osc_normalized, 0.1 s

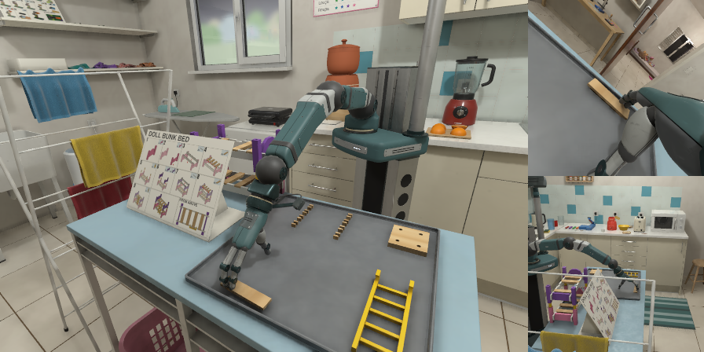R 711 431 23, 2 1 -100, 84 54 2, 96, tips 15 -24 117, 21 117 117, 4 118 118. Base. Camera 850 930 462, -32 -87 -37, -93 36 -4

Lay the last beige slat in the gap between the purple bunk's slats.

[-0.024, -0.017, 0.000, 0.000, 0.000, 0.000, -1.00, 0.000, 0.000, 0.000, 0.000, 0.000, 0.000, 0.000, 0.000, 0.000, 0.000, 0.000, 0.000]
